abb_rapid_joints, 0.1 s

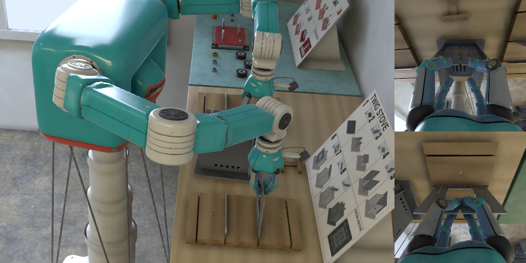R joints 86 54 -83 95 -84 79 2, 485 -209 119, -1 1 -100, -55 -83 0, 1, tips 0 -7 122, 7 0 122, 0 7 123, -7 0 123. L joints 96 31 -78 93 -80 88 42, 423 37 172, -4 2 -100, 79 -61 -4, 44, tips 0 29 123, 29 0 123, 0 -29 123, -29 0 123. Torso joints 479. Base. Camera 561 -1357 1021, -18 82 -55, 97 24 5
T_ROB_R: MoveAbsJ [85.7,53.6,-83.1,95.4,-84.3,79.3,1.7], vmax, fine, tool0;
T_ROB_R: g_MoveTo 0.5;
T_ROB_R: Set_thumb [0.0,-6.7,122.5];
T_ROB_R: Set_index [7.4,0.0,122.3];
T_ROB_R: Set_middle [0.0,7.2,123.1];
T_ROB_R: Set_ring [-7.4,0.0,122.7];
T_ROB_L: MoveAbsJ [95.6,31.2,-77.9,92.5,-79.8,87.5,42.4], vmax, fine, tool0;
T_ROB_L: g_MoveTo 44.5;
T_ROB_L: Set_thumb [0.0,29.0,122.7];
T_ROB_L: Set_index [28.6,0.0,123.0];
T_ROB_L: Set_middle [0.0,-28.9,123.2];
T_ROB_L: Set_ring [-28.9,0.0,123.2];
Set_torso [479.1];
Set_base [0.0,0.0,0.0];

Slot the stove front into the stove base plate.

T_ROB_R: MoveAbsJ [85.8,53.5,-83.0,95.2,-84.3,79.4,1.7], vmax, fine, tool0;
T_ROB_R: g_MoveTo 0.0;
T_ROB_R: Set_thumb [0.0,19.5,101.3];
T_ROB_R: Set_index [-26.1,0.0,90.2];
T_ROB_R: Set_middle [0.0,-28.7,88.6];
T_ROB_R: Set_ring [27.5,0.0,89.3];
T_ROB_L: MoveAbsJ [95.6,31.2,-78.0,92.6,-79.8,87.5,42.4], vmax, fine, tool0;
T_ROB_L: g_MoveTo 44.7;
T_ROB_L: Set_thumb [0.0,28.8,122.7];
T_ROB_L: Set_index [29.6,0.0,123.0];
T_ROB_L: Set_middle [0.0,-28.9,123.3];
T_ROB_L: Set_ring [-29.0,0.0,123.0];
